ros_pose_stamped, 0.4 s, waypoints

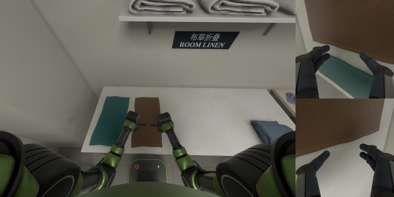R 443 -107 931, 50 -2 -87, 87 -4 50, 75, tips 0 -47 146, 12 45 146, -12 45 147. L 453 97 931, 50 -2 -87, -87 4 -50, 75, tips 0 47 146, 12 -45 147, -12 -45 147. Base. Head 0 55. Camera 107 3 1802, 57 0 -82, 0 -100 0
right_pose: {position: {x: 0.4427, y: -0.1072, z: 0.9312}, orientation: {x: 0.699, y: 0.667, z: 0.180, w: 0.186}}
right_gripper: {position: 0.0745}
right_thumb: {thumb_x: 0.0000, thumb_y: -0.0465, thumb_z: 0.1457}
right_index: {index_x: 0.0115, index_y: 0.0448, index_z: 0.1464}
right_middle: {middle_x: -0.0115, middle_y: 0.0454, middle_z: 0.1466}
left_pose: {position: {x: 0.4525, y: 0.0970, z: 0.9309}, orientation: {x: -0.668, y: 0.699, z: -0.185, w: 0.178}}
left_gripper: {position: 0.0745}
left_thumb: {thumb_x: 0.0000, thumb_y: 0.0466, thumb_z: 0.1458}
left_index: {index_x: 0.0115, index_y: -0.0448, index_z: 0.1467}
left_middle: {middle_x: -0.0115, middle_y: -0.0452, middle_z: 0.1466}
base: {forward: 0.0000, left: 0.0000, turn_left: 0.000}
head: {pan: 0.001, tilt: 0.958}

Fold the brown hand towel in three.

right_pose: {position: {x: 0.4423, y: -0.1079, z: 0.9311}, orientation: {x: 0.699, y: 0.667, z: 0.180, w: 0.185}}
right_gripper: {position: 0.0753}
right_thumb: {thumb_x: 0.0000, thumb_y: -0.0470, thumb_z: 0.1457}
right_index: {index_x: 0.0115, index_y: 0.0445, index_z: 0.1464}
right_middle: {middle_x: -0.0115, middle_y: 0.0458, middle_z: 0.1466}
left_pose: {position: {x: 0.4516, y: 0.0962, z: 0.9313}, orientation: {x: -0.668, y: 0.698, z: -0.187, w: 0.179}}
left_gripper: {position: 0.0741}
left_thumb: {thumb_x: 0.0000, thumb_y: 0.0464, thumb_z: 0.1458}
left_middle: {middle_x: -0.0115, middle_y: -0.0447, middle_z: 0.1466}
base: {forward: 0.0020, left: 0.0072, turn_left: 0.000}
head: {pan: -0.002, tilt: 0.958}
